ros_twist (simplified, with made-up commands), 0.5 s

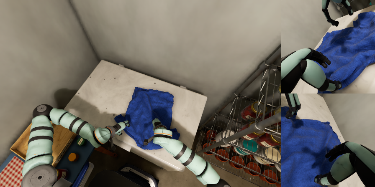R 466 -44 142, -5 -3 -100, 85 52 -5, 48, tips 13 9 105, 18 70 105, 3 69 106. L 392 124 121, 11 -4 -99, -95 30 -12, 47, tips 13 -10 105, 17 -69 105, 3 -70 105. Base. Camera 262 -120 966, 40 27 -88, 42 -90 -8

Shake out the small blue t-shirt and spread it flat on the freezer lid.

right_twist: {linear: {x: -0.111, y: -0.074, z: -0.016}, angular: {x: -0.03, y: 0.07, z: -0.35}}
right_gripper: {position: 0.048}
right_thumb: {thumb_x: 0.000, thumb_y: 0.000, thumb_z: 0.000}
right_index: {index_x: 0.000, index_y: 0.000, index_z: 0.000}
right_middle: {middle_x: 0.000, middle_y: 0.000, middle_z: 0.000}
left_twist: {linear: {x: 0.000, y: 0.004, z: 0.019}, angular: {x: 0.11, y: 0.36, z: 0.09}}
left_gripper: {position: 0.049}
left_thumb: {thumb_x: 0.000, thumb_y: 0.000, thumb_z: 0.000}
left_index: {index_x: 0.000, index_y: 0.000, index_z: 0.000}
left_middle: {middle_x: 0.000, middle_y: 0.000, middle_z: 0.000}
cmd_vel: {linear: {x: 0.000, y: 0.000}, angular: {z: 0.000}}
